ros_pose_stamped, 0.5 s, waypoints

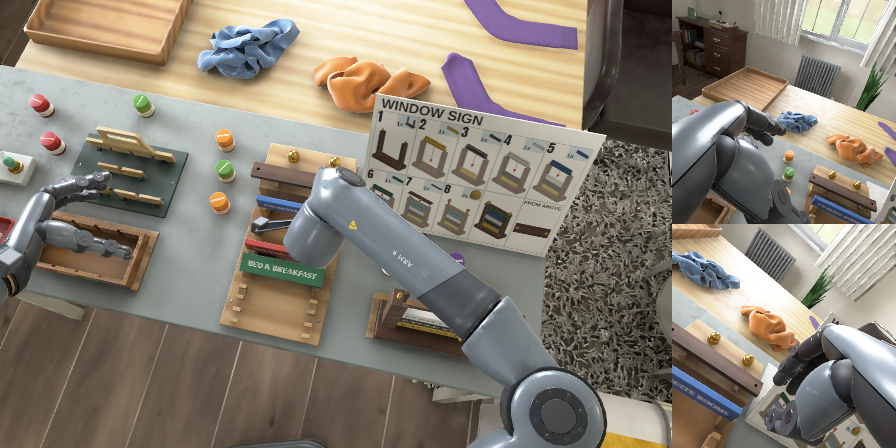R 645 -226 1050, 11 -4 -99, 94 -31 12, 24, tips 17 27 123, 25 67 125, 6 67 124, -13 40 67. L 576 81 1222, 24 -70 -67, -94 -35 3, 96, tips 17 13 122, 29 -106 123, 6 -107 125, -18 -107 121. Base. Camera 293 -209 1858, 36 -3 -93, -8 -100 0
right_pose: {position: {x: 0.6454, y: -0.2262, z: 1.0502}, orientation: {x: 0.810, y: 0.583, z: 0.033, w: 0.049}}
right_gripper: {position: 0.0242}
right_thumb: {thumb_x: 0.0170, thumb_y: 0.0266, thumb_z: 0.1233}
right_index: {index_x: 0.0254, index_y: 0.0673, index_z: 0.1249}
right_middle: {middle_x: 0.0056, middle_y: 0.0673, middle_z: 0.1243}
right_ring: {ring_x: -0.0131, ring_y: 0.0402, ring_z: 0.0667}
left_pose: {position: {x: 0.5761, y: 0.0805, z: 1.2216}, orientation: {x: 0.754, y: -0.517, z: 0.326, w: 0.242}}
left_gripper: {position: 0.0960}
left_thumb: {thumb_x: 0.0168, thumb_y: 0.0126, thumb_z: 0.1220}
left_index: {index_x: 0.0291, index_y: -0.1060, index_z: 0.1235}
left_middle: {middle_x: 0.0056, middle_y: -0.1069, middle_z: 0.1246}
left_ring: {ring_x: -0.0180, ring_y: -0.1070, ring_z: 0.1210}
base: {forward: 0.0000, left: 0.0000, turn_left: 0.000}

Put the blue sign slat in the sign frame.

right_pose: {position: {x: 0.7108, y: -0.1640, z: 0.9480}, orientation: {x: 0.813, y: 0.579, z: 0.038, w: 0.058}}
right_gripper: {position: 0.0244}
right_thumb: {thumb_x: 0.0169, thumb_y: 0.0264, thumb_z: 0.1233}
right_index: {index_x: 0.0257, index_y: 0.0673, index_z: 0.1249}
right_ring: {ring_x: -0.0132, ring_y: 0.0403, ring_z: 0.0659}
left_pose: {position: {x: 0.5762, y: 0.0804, z: 1.2217}, orientation: {x: 0.753, y: -0.517, z: 0.326, w: 0.243}}
base: {forward: -0.0001, left: 0.0000, turn_left: 0.000}
